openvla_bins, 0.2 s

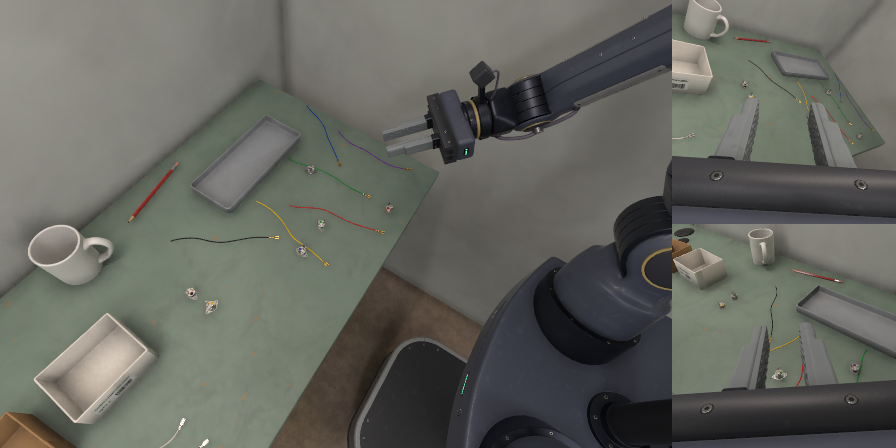R 94 -137 624, -96 24 16, -14 -88 46, 24. L -121 273 335, -33 -67 67, 83 -54 -13, 40. Camera 1548, 8 -50 -86

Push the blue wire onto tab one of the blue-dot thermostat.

116 123 155 123 168 140 56 129 108 161 128 159 96 69
